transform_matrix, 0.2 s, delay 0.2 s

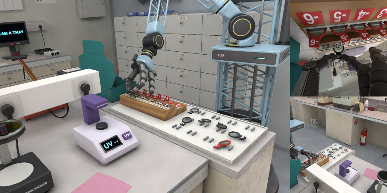R 709 -241 98, 75 13 -65, 6 96 26, 14, tips 0 -19 176, 30 99 175, 0 18 178, -30 99 175. Camera 1427 468 430, -70 -62 -35, -65 76 -5
matrix: -0.658 0.060 0.751 0.709 0.236 0.963 0.130 -0.241 -0.716 0.262 -0.647 0.098; gripper: 0.014; thumb: 0.000 -0.019 0.176; index: 0.030 0.099 0.175; middle: 0.000 0.018 0.178; ring: -0.030 0.099 0.175

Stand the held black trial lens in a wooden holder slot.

matrix: -0.656 0.068 0.752 0.709 0.241 0.963 0.123 -0.241 -0.715 0.262 -0.648 0.097; gripper: 0.018; thumb: 0.000 -0.022 0.176; middle: 0.000 0.021 0.178
